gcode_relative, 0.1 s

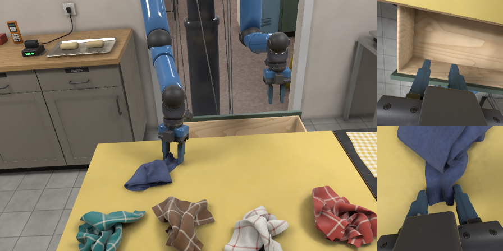R 646 -131 817, 19 -9 -98, -42 -91 0, 47. L 409 269 891, 14 0 -99, -1 -100 0, 34. Base. Camera 1581 -21 1547, -84 -4 -54, 0 100 -7

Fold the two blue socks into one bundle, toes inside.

T1 G91 G1 X0.0 Y0.0 Z0.0 A0.0 B0.0 C0.0 S39.9
